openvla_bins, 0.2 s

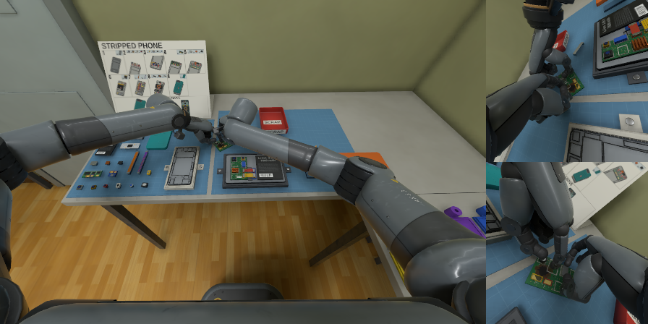R -60 -98 757, -1 61 79, -42 -72 55, 5, tips 16 31 108, 25 61 109, 6 45 64, -13 42 57. L -145 -68 722, -3 64 77, -81 44 -39, 0, tips 35 -77 95, 30 -110 120, 6 -40 65, -13 -38 59. Base. Head 0 52. Camera 1339, 0 -62 -78

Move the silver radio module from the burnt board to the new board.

128 128 127 128 128 128 0 128 128 128 128 128 128 128 128 128 128 128 128 128 128 128 128 128 128 0 128 128 128 128 130 128 128 128 128 128 128 128 128 128 128 128 128
